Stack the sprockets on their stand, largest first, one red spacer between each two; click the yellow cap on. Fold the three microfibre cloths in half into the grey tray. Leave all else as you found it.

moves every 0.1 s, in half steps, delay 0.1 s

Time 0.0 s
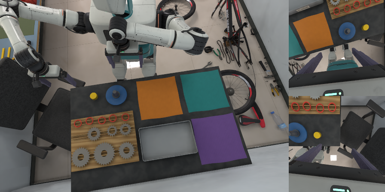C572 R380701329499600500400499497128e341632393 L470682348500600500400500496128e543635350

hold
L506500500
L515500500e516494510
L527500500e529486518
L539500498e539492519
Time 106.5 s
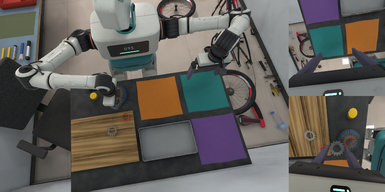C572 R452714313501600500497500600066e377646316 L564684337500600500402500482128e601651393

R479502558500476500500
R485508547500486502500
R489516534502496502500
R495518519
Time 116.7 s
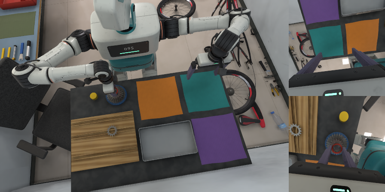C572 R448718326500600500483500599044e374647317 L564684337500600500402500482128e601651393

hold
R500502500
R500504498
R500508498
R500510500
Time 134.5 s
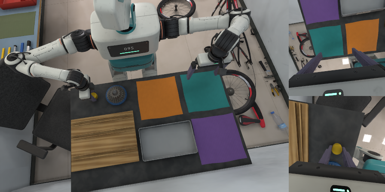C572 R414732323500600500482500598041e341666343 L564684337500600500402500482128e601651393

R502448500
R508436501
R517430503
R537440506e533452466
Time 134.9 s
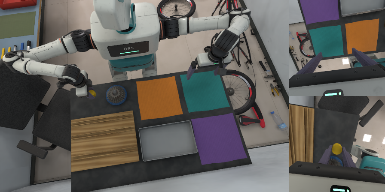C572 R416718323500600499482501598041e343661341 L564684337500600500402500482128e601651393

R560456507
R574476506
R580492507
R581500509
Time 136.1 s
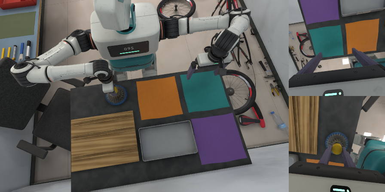C572 R448715326500600500483500599041e374645318 L564684337500600500402500482128e601651393

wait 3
R500504500
R500508498
R500510500
R500510500
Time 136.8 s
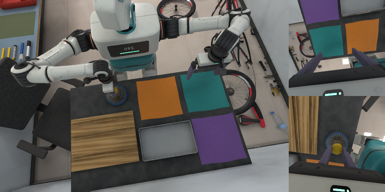C572 R448716326500600500483500599041e374646318 L564684337500600500402500482128e601651393

R500512500
R500512500
R500512500
R500510500
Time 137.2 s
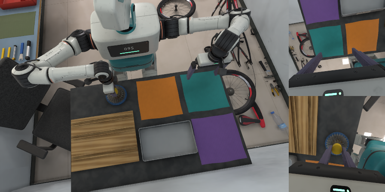C572 R448719326500600500483500599041e374647317 L564684337500600500402500482128e601651393

R500510500
R500512500
R500512500
R500512500
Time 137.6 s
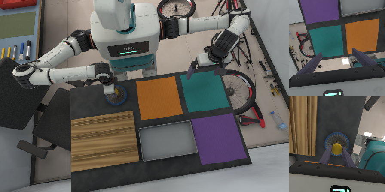C572 R448721326500600500483500599041e374648316 L564684337500600500402500482128e601651393

R500510500
R500500500
hold
hold
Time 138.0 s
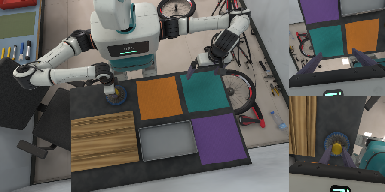C572 R448722326500600500483500599041e374648316 L564684337500600500402500482128e601651393

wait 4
R500504500
R500510500
R500514500
R500516500
R498516498
R498518498
hold
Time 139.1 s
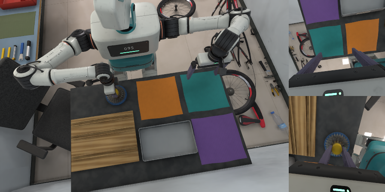C572 R448723326500600500483500599041e374649316 L564684338500600500402500482128e601651393

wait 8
R498520498
hold
hold
hold
hold
R500508498
R500514498
R498516500
hold
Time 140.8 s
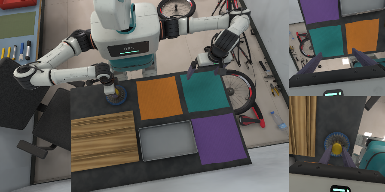C572 R448723326500600500483500599041e374649316 L564684338500600500402500482128e601651393

hold
R498514498
R500512498
R500510498
hold
R498508498
hold
R498506498
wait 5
R500504498
R498502498
R498500498
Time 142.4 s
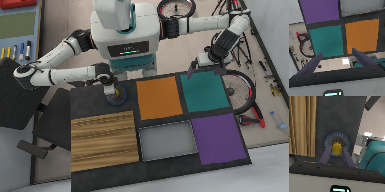C572 R448723326500600500483500599041e374649316 L564684337500600500402500482128e601651393

hold
hold
hold
hold
hold
hold
hold
R498498498
R498496498
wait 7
R500500500500500500500
hold
hold
hold
R500500500500500500515
hold
hold
hold
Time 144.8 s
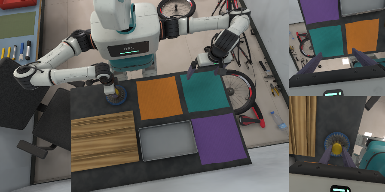C572 R448723326500600500483500599041e374649316 L564684337500600500402500482128e601651393

hold
hold
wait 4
R498484500
R498466498
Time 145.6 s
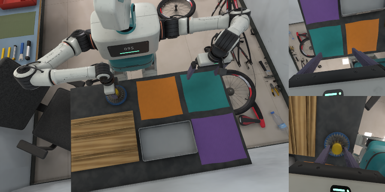C572 R448722326500600500483500599056e374648316 L564684337500600500402500482128e601651393

R491446495
R482436489
R458448476
R435470464502500502489
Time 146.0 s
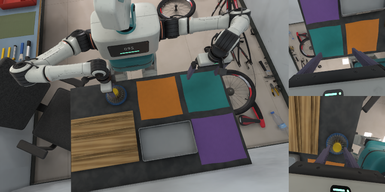C572 R445710324501600500483500599056e368646321 L564684337500600500402500482128e601651393

R422486456e432524541
R420492456
R422494458
R429494461
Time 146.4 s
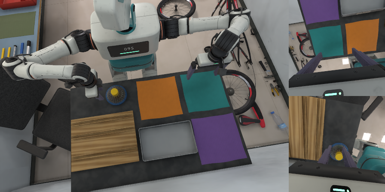C572 R428707316501600501483499599045e354653330 L564684337500600500402500482128e601651393

R447496470
R464498479
R482500491
R495500497
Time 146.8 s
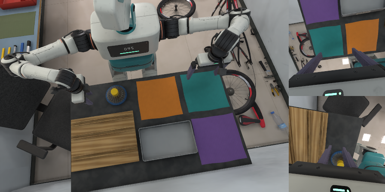C572 R418706310500600501483499599045e349656334 L564684337500600500402500482128e601651393

hold
hold
hold
L498500500500498500460
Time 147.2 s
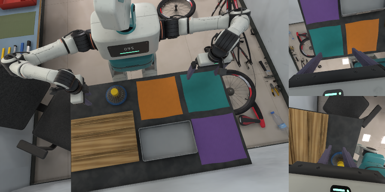C572 R418706310500600501483499599045e349656334 L564684337500600500402500482128e601651393

L496502499500494500460
L495504497500492500460
L493506497500490500500
L489508498500486500460
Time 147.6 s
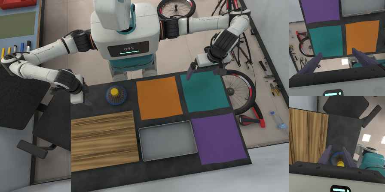C572 R418706310500600501483499599045e349656334 L563685337500600500403500478109e601651393

L488508498500482500460
L487508496500478500465
L485510494500476500500
L483512493500472500500
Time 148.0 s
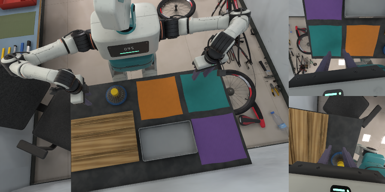C572 R418706310500600501483499599045e349656334 L560687336500600500407500464045e600650391

L481514493500470500500
L481514495500470500500e497490496
L479514493500468502500e495488497
L479514493500468502500
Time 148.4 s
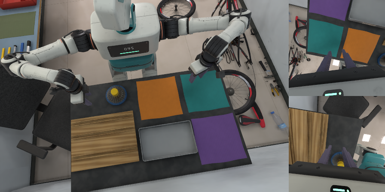C572 R418706310500600501483499599045e349656334 L556689335501600500417500444045e599648390

L481514493500468500500
L481514493500468500500
L479514493498468500500
L479514493498468500500
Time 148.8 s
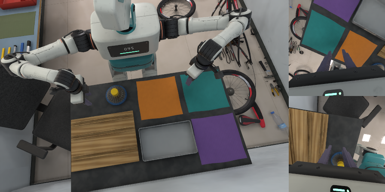C572 R418706310500600501483499599045e349656334 L552693333500600500434500425045e598647388

L481514493500468500500
L481514493500468500500
L479514493500468500500
L479514493500468502500e492486491
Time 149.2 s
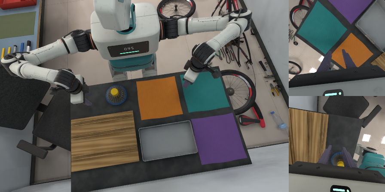C572 R418706310500600501483499599045e349656334 L547696332501600500454500411045e597645385

L479516493500468502500
L481514493498468500500
L481514493500468500500
L481514493500468500500
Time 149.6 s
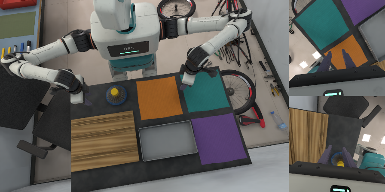C572 R418706310500600501483499599045e349656334 L543699330500600500477500403045e595642382

L481514493500470500500
L481512495500472500500
L483510495500474502500
L485510496500478500500e493490495
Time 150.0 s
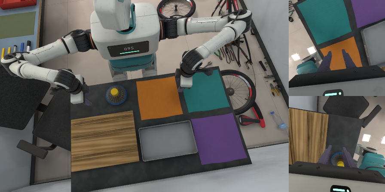C572 R418706310500600501483499599045e349656334 L538702329500600500500500400045e593641379

L487510496498482500500e493488497
L489506496498486500500
L493504497500488500500
L496504499500490500500
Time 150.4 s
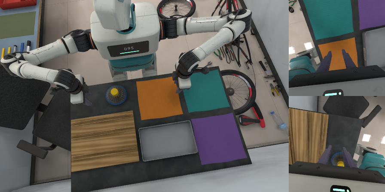C572 R418706310500600501483499599045e349656334 L536704328500600500513500401045e592639378

L496502499500494500500
hold
hold
hold
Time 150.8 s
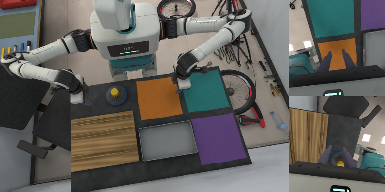C572 R418706310500600501483499599045e349656334 L535704328500600500517500401045e592638377

R500496500 L500496500
R500482500e498480502 L500484500e500484502
R500466500e498464502 L500466500e500466502
R500454500e500456500 L500454500500498500500e500456502
R500450500e500456500 L500450500e500456502
